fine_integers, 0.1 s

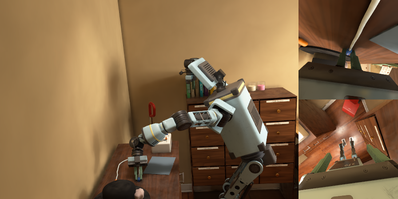R 353 -95 321, 0 0 -100, 0 -100 0, 110. L 418 767 16, -31 64 -71, -90 -44 -1, 15. Base. Camera -314 1994 837, 43 -87 -25, -90 -42 -10
35267,-9477,32081,-31406,-3,-3,11000,41832,76714,1563,-21891,13571,9031,1512,0,0,0

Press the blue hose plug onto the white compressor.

35312,-9417,32073,-31410,-3,3,11000,41872,76840,1463,-21895,13563,9020,856,12,-7,-5
